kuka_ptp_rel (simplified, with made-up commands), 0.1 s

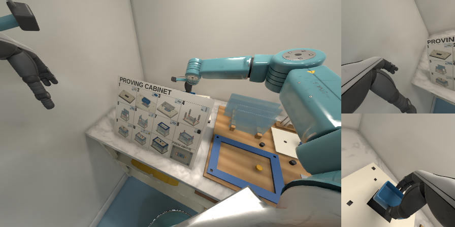R joints 106 45 -110 85 59 -67 84, 634 -330 103, 0 1 -100, 84 -54 -1, 51, tips 15 13 125, 21 78 125, 4 79 125. L joints 124 39 -82 112 80 -101 82, 489 160 343, 0 0 -100, -98 -21 0, 96, tips 15 12 123, 21 -106 124, 4 -106 125. Torso joints 269. Base. Head -22 46. Camera 159 -30 505, 65 -26 -72, -37 -93 0

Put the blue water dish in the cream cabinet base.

R: PTP_REL {A1 -0.96, A2 -0.13, A3 -0.05, A4 -0.42, A5 -0.72, A6 0.69, A7 0.45}
R: GRIP(35.7)
L: PTP_REL {A1 0.08, A2 -0.05, A3 0.04, A4 -0.05, A5 0.05, A6 -0.06, A7 -0.01}
